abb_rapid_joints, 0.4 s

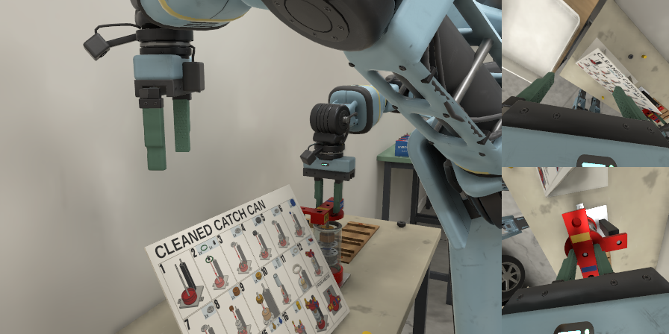R joints 109 42 -103 120 -86 82 -13, 370 -168 192, 1 -1 -100, 100 -1 1, 32. L joints -20 129 43 98 -55 93 -124, 402 356 411, 0 0 -100, 40 -92 0, 110. Torso joints 516. Base. Camera 27 809 515, 48 -85 -21, -87 -49 -2
T_ROB_R: MoveAbsJ [109.2,42.3,-102.8,120.0,-85.6,81.8,-13.1], vmax, fine, tool0;
T_ROB_R: g_MoveTo 31.8;
T_ROB_L: MoveAbsJ [-19.7,128.9,42.8,98.1,-55.4,92.8,-124.5], vmax, fine, tool0;
T_ROB_L: g_MoveTo 110.0;
Set_torso [515.9];
Set_base [0.0,0.0,0.0];

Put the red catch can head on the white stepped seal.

T_ROB_R: MoveAbsJ [107.1,42.1,-103.9,119.9,-88.2,80.3,-12.7], vmax, fine, tool0;
T_ROB_R: g_MoveTo 21.3;
